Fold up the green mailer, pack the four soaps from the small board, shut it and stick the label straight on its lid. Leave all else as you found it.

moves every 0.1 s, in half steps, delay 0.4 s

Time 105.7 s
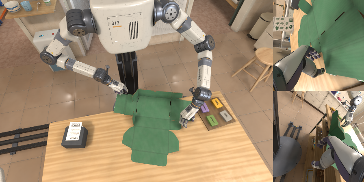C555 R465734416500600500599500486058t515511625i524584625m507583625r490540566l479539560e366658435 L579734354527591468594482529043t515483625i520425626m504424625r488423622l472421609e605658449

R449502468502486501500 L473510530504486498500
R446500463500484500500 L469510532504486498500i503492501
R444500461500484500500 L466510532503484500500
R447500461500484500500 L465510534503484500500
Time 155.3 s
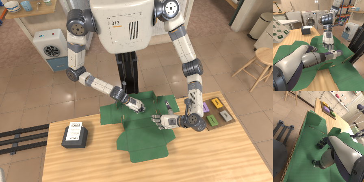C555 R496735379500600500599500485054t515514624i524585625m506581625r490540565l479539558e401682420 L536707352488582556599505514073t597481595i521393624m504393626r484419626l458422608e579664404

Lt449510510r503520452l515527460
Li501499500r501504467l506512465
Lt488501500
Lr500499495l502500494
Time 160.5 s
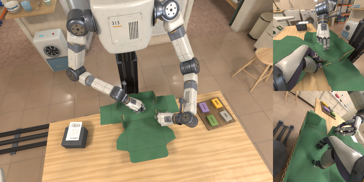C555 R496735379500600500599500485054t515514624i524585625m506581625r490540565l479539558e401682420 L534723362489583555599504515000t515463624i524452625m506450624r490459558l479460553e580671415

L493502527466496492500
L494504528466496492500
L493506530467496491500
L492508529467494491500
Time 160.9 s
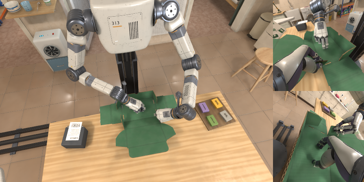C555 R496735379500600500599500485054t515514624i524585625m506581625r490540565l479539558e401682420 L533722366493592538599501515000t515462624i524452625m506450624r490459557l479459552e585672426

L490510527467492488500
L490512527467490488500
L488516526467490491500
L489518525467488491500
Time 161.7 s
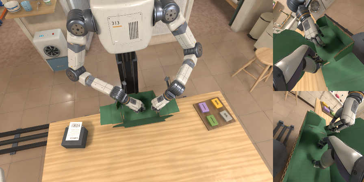C555 R496735379500600500599500485054t515514624i524585625m506581625r490540565l479539558e401682420 L530725375506599490597496525000t514463624i524452625m505450624r490458556l478458551e591671455

L493516512484494498500
L497512508493496500500
hold
hold
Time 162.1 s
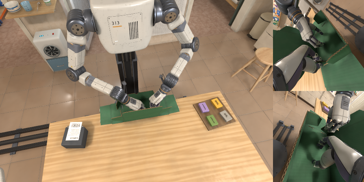C555 R496735379500600500599500485054t515514624i524585625m506581625r490540565l479539558e401682420 L528727378513594469594498533000t514463624i524452625m505450624r490458556l478458551e588671468

L499512504500500500500
L498518506497500498500
L499524509497500498500
L500524507496500499500
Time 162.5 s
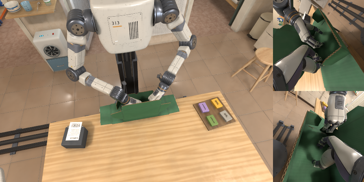C555 R496735379500600500599500485054t515514624i524585625m506581625r490540565l479539558e401682420 L528728379514592463593500536000t514463624i524452625m505450624r490458556l478458551e587671471

L501524506497500500500t507466482m499514493r500499499
L500522503498500499500
hold
hold
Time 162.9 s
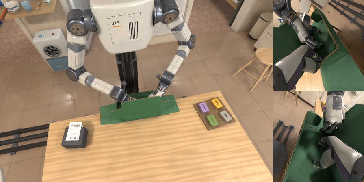C555 R496735379500600500599500485054t515514624i524585625m506581625r490540565l479539558e401682420 L527730380515590459593500536000t514463624i524452625m505450624r490458556l478458551e586671474

R497506500 L503520502
R498484503
R495448516e491496513
R490412527t500498500m500501500r500500501l500500501e484494518 Lt506466482m498514491
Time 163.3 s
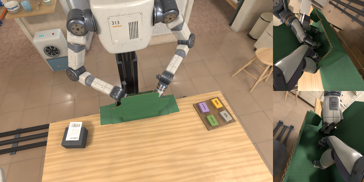C555 R496735379500600500599500485054t515514624i524585625m506581625r490540565l479539558e401682420 L527731380515588456593501535000t514463624i524452625m507451624r490457556l478458551e585671475

R482396524
R473400510500496500500l500500501
R442428495500488500500
R411458487500482500500
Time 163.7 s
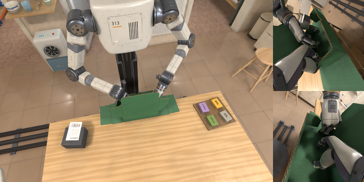C555 R495728382499600500599501485056t515512625i524583625m506583625r490540565l479539558e399682422 L527731380515589456593501536000t514463624i524452625m507451624r490457556l478458551e585670475

R390484484502478497500
R385498488503478490500e381412497
R387510489503478480500e385398512
R388522490503478472500e397390516
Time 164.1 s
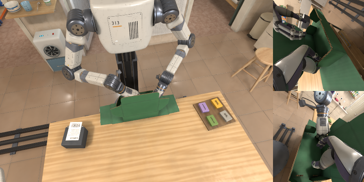C555 R486711383499600500599501490058t515510625i524583625m506583625r490540566l479539559e388676418 L527731380515589456593502535000t513463624i524452625m506451624r490457556l478458551e585670475

R391534487503480472500e423404513
R402550485502482474500
R444574491501490481500
R485592497
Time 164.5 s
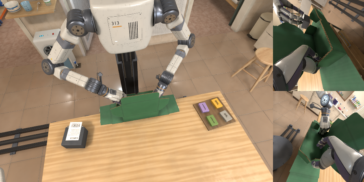C555 R463710381509600501599491506058t515510625i524583625m506583625r490540566l479539559e364656419 L527731380515589456593501535000t513463624i524452625m506451623r490457556l478458551e585670475

R508566503
R507528500
hold
hold
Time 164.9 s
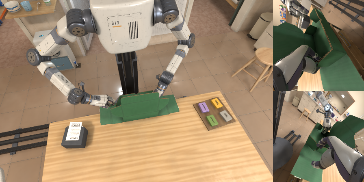C555 R448722379525597504596475515058t515510625i524583625m506583625r490540566l479539559e361652423 L527731380515589456593501535000t513463624i524452625m506451623r490457556l478458551e585670475

hold
R528500506
R555500510
R566500511
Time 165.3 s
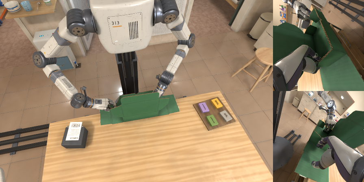C555 R449728379525597504596475515058t515510625i524583625m506583625r490540566l479539559e363655423 L527731380515589456593501535000t513463624i524452625m506451623r490457556l478458551e585670475

R565500510
R561500508
R554500507 Lt506466483i494518491m499513493
R535500503
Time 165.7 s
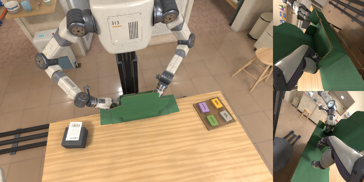C555 R457728381524597504596475516058t515510625i524583625m506583625r490540566l479539559e366659422 L527731380515589456593501536000t513463623i524452625m506451623r490457556l478458551e585670475

R510500500i500501500
R474500496
R443500490
R419500485
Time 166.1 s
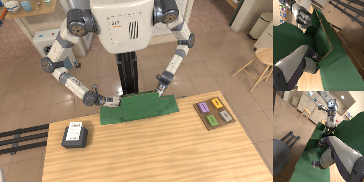C555 R468728383524597504596475515058t515510625i524583625m506583625r490540566l479539559e372664421 L527731380515589456593501536000t513463624i523452625m506451624r490457556l478458551e585670475

R406500486501500498500
R401502497500510493500
R398508507501520486500
R396512513501526481500
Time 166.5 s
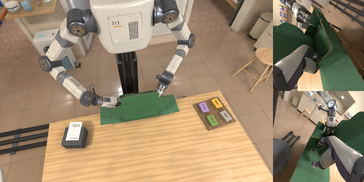C555 R458728381525597504596475516058t515510625i524583625m506583625r490540566l479539559e366659422 L527731380515589456593501536000t513463624i523452625m506451624r490457556l478458551e585670475

R395514515500526480500
R400520518500524483500
R406532523501520486500
R428558527501514491500
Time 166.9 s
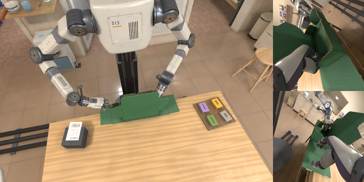C555 R437728382533594502594467505058t515510625i524583625m506583625r490540566l479539559e358648431 L527731380515589456593501535000t513463624i523452625m506451624r490457556l478458551e585670475

R454580526
R478598516
R498598506e547566480
R532582504e546558481
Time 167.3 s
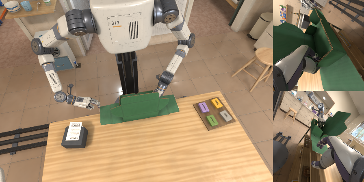C555 R419735386543590496590457492058t515510625i524583625m506583625r490540566l479539559e360648443 L527731380515589456593501535000t513463624i523452625m506451624r490457556l478458551e585670475

R557554507e536540492
R548502505499498502500
R522456501499496502500
R504430498
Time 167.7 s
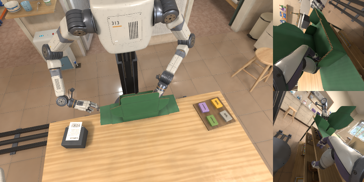C555 R418753388543590496590456491058t515510625i524583625m506583625r490540566l479539559e369661441 L527731380515589456593501536000t513463624i523452625m506451624r490457556l478458551e585670475

R502424497500496500500
R512416497501494498500e456444500
R524410495501492498500 L503520502
R535412486500490500500m500501500 Li495517491m499514492
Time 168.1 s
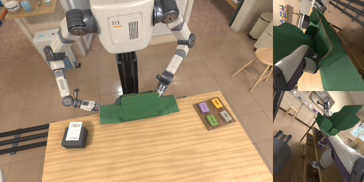C555 R424748389543590496590457493058t515510625i524583625m506583625r490540566l479539559e367658443 L527731380515589456593501536000t513463624i523453625m506451624r490457556l478458551e585670475

R545418476500488500500
R557426470501486498500
R561438470501486498500
R541462481500490500500m500502500
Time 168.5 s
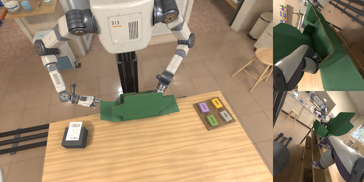C555 R428731388543590499590457498058t515510625i524583625m506583625r490540566l479539559e359647442 L527730380515589456593502536000t513464624i523453625m506452623r490457556l478458551e585670475

R516486492
R503498500e498496493
hold
hold
